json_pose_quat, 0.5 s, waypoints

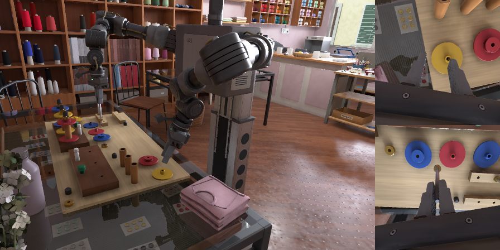R 461 -337 192, 0 -1 -100, 17 -98 1, 7. L 411 181 107, 34 -19 -92, -49 -87 0, 37. Base. Camera 855 878 548, -57 -74 -36, -80 60 4
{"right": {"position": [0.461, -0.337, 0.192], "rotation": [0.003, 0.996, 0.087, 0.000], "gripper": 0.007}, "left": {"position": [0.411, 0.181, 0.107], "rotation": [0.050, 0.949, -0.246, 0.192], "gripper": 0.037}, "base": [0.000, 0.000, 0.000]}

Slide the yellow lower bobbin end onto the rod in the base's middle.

{"right": {"position": [0.512, -0.217, 0.198], "rotation": [0.000, 0.995, 0.104, 0.001], "gripper": 0.000}, "left": {"position": [0.403, 0.150, 0.065], "rotation": [0.057, 0.942, -0.237, 0.233]}}
